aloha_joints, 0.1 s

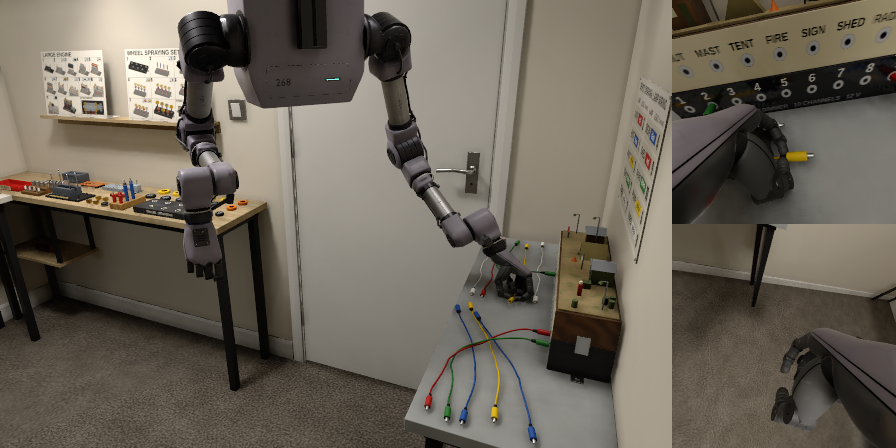R joints -52 2 136 0 -76 0, 90 -281 136, -49 -4 -87, 87 1 -49, 10, tips 15 29 108, 22 64 109, 5 44 74, -11 40 66, -27 38 60. L joints -21 20 77 -8 -24 84, 334 448 -4, 28 -30 -91, -56 -82 10, 0, tips 16 -37 106, 21 -53 108, 5 -43 71, -11 -40 63, -27 -37 57. Torso joints 792. Base. Camera 1173 -399 646, -86 36 -35, 39 92 -3
[-0.363, 0.344, 1.350, -0.145, -0.418, 1.469, 0.00, 0.016, -0.037, 0.106, 0.021, -0.053, 0.108, 0.005, -0.043, 0.071, -0.011, -0.040, 0.063, -0.027, -0.037, 0.057, -0.907, 0.034, 2.374, -0.006, -1.329, 0.000, 0.10, 0.015, 0.029, 0.108, 0.022, 0.064, 0.109, 0.005, 0.044, 0.074, -0.011, 0.040, 0.066, -0.027, 0.038, 0.060, 0.792, 0.000, 0.000, 0.000]

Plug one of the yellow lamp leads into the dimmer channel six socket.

[-0.363, 0.340, 1.342, -0.146, -0.415, 1.470, 0.00, 0.016, -0.043, 0.104, 0.021, -0.046, 0.105, 0.005, -0.043, 0.068, -0.011, -0.040, 0.060, -0.027, -0.037, 0.056, -0.910, 0.038, 2.375, -0.005, -1.328, 0.003, 0.10, 0.015, 0.029, 0.108, 0.022, 0.064, 0.109, 0.005, 0.044, 0.074, -0.011, 0.040, 0.067, -0.027, 0.038, 0.060, 0.792, 0.000, 0.000, 0.000]
